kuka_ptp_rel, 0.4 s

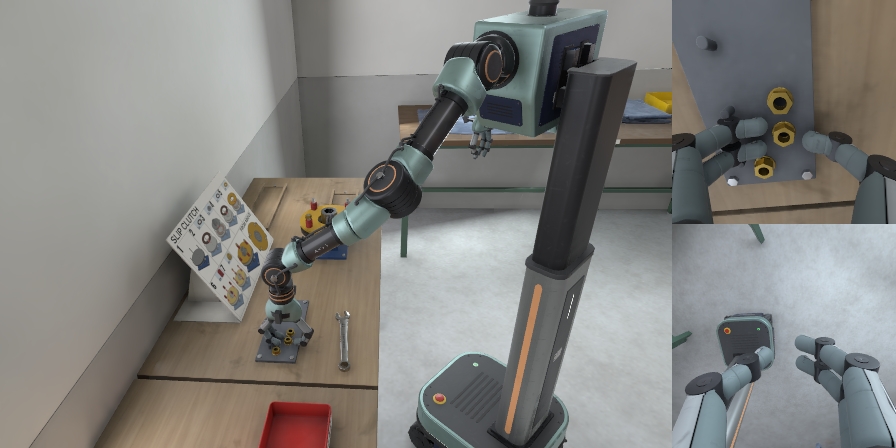R joints -8 27 121 29 -109 104, 362 -321 1040, 0 0 -100, 0 -100 0, 22, tips 0 -20 145, 12 19 146, -12 19 147. L joints -8 51 43 66 -57 -10, 243 681 857, 0 0 -100, -84 -54 0, 30, tips 0 25 129, 12 -22 130, -12 -23 130. Torso joints 931. Base. Camera -502 1142 1699, 66 -57 -50, -67 -74 -4

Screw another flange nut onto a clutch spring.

R: PTP_REL {A1 -0.04, A2 0.06, A3 0.04, A4 0.06, A5 0.03, A6 0.05}
R: GRIP(21.9)
L: PTP_REL {A1 -0.10, A2 0.04, A3 0.11, A4 0.05, A5 0.02, A6 0.06}
L: GRIP(18.1)
L: SET_thumb({thumb_x 0.0, thumb_y -7.0, thumb_z 0.8})
L: SET_index({index_x 0.0, index_y 7.4, index_z 0.0})
L: SET_middle({middle_x 0.0, middle_y 6.6, middle_z 0.8})
